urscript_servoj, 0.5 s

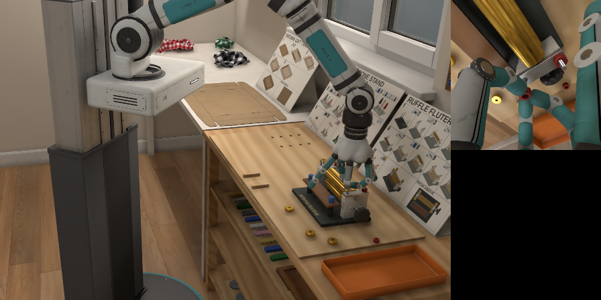R joints -9 54 86 0 39 60, 652 94 118, 0 0 -100, 62 -78 0, 8, tips 0 -12 131, 96 -31 143, 7 10 131, -7 10 131, -96 -31 143. Torso joints 767. Base. Camera 838 -1255 792, -35 85 -40, 92 39 3
servoj([-0.1563, 0.9469, 1.5061, -0.0002, 0.6829, 1.0525])
rq_move(242)
set_thumb([0.000, -0.012, 0.131])
set_index([0.096, -0.031, 0.143])
set_middle([0.007, 0.010, 0.131])
set_ring([-0.007, 0.010, 0.131])
set_little([-0.096, -0.031, 0.143])
set_torso([0.767])
set_base([0.000, 0.000, 0.0000])

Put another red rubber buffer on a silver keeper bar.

servoj([-0.1552, 0.9759, 1.4932, -0.0001, 0.6670, 1.0513])
rq_move(255)
set_thumb([0.000, -0.007, 0.126])
set_index([0.100, -0.033, 0.140])
set_middle([0.004, 0.005, 0.127])
set_ring([-0.004, 0.005, 0.127])
set_little([-0.095, -0.031, 0.143])
set_base([0.000, 0.000, -0.0003])
